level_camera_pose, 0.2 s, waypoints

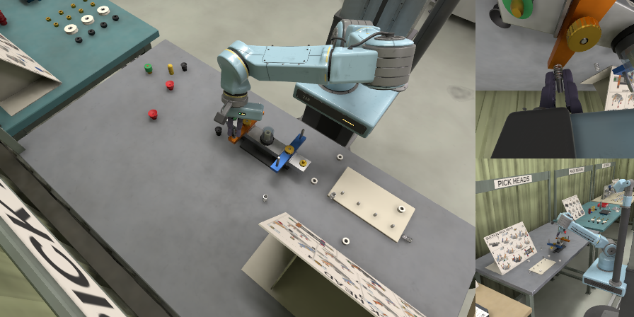R -9 678 485, -7 92 -39, 99 1 -16, 12. Base. Camera 775, 1 86 50, 100 -1 0
R498669371493592461599501484012 B500500500

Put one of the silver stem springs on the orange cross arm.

R497670371493592461599501484023
